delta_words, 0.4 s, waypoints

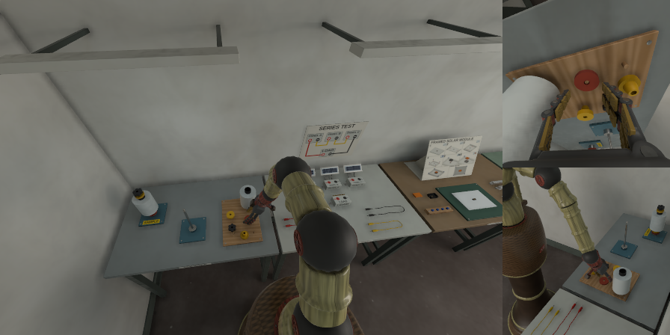R -17 1045 582, -42 91 4, -10 -1 -100, 69. Camera 1103, 0 73 69, 100 0 0

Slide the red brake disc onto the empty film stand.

R right 6 down 9 near 3
